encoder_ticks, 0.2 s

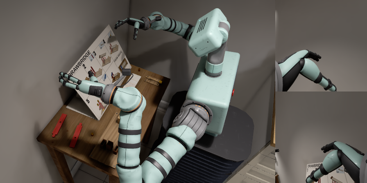R joints 47 60 -14 124 -114 30 -114, 501 -99 1145, 1 99 -17, 93 5 35, 81, tips 13 -10 103, 18 89 104, 3 90 105. L joints 32 77 29 136 67 -88 140, 482 324 1265, 85 -48 -21, -52 -78 -35, 81, tips 13 10 103, 18 -89 104, 3 -89 105. Torso joints 187. Base. Camera 136 745 1842, 19 -60 -78, -91 -40 8
2579,2727,1887,3464,755,2394,751,81,13,-10,103,18,89,104,3,90,105,2414,2926,2374,3595,2813,1044,3646,81,13,10,103,18,-89,104,3,-89,105,187,0,0,2048

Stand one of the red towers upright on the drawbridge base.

2585,2724,1885,3469,734,2403,766,81,13,-10,103,18,89,104,3,90,105,2404,2917,2390,3596,2816,1045,3635,81,13,10,103,18,-89,104,3,-89,105,187,-14,35,2047
